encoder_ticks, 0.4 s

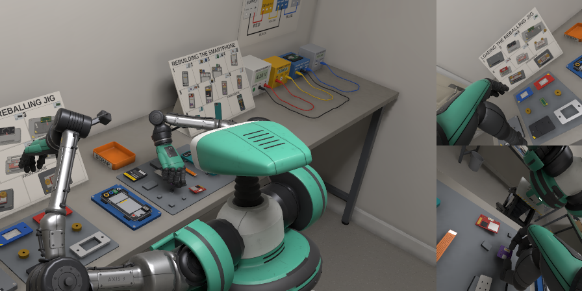R joints 108 38 -94 76 127 -111 -127, 499 -178 19, -2 9 -100, -98 18 4, 9, tips 17 29 107, 18 63 108, 6 44 69, -10 40 61, -21 39 55. L joints 144 74 -83 112 94 -98 38, 458 301 281, 0 0 -100, -100 0 0, 96, tips 15 12 123, 21 -106 124, 4 -106 125, -13 -107 122, -28 -104 102. Torso joints 148. Base. Camera -490 939 1055, 51 -70 -50, -75 -65 12
3280,2478,979,2908,3489,782,598,9,17,29,107,18,63,108,6,44,69,-10,40,61,-21,39,55,3687,2889,1102,3319,3118,930,2482,96,15,12,123,21,-106,124,4,-106,125,-13,-107,122,-28,-104,102,148,0,0,2048

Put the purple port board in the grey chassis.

3315,2520,987,2950,3569,865,789,0,17,32,105,18,59,106,6,44,65,-10,41,58,-21,40,53,3685,2890,1101,3321,3117,932,2483,96,15,12,123,21,-106,124,4,-106,125,-13,-107,122,-28,-104,102,149,0,0,2048
